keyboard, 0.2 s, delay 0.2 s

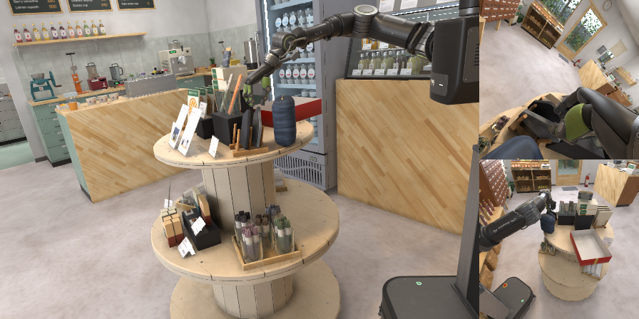R 37 188 1081, -5 100 -2, -97 -5 -22, 21, tips 16 32 113, 24 69 113, 6 69 115, -11 69 111, -27 71 99. Camera 1230, -4 34 94, 99 12 0

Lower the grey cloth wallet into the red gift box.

> f7
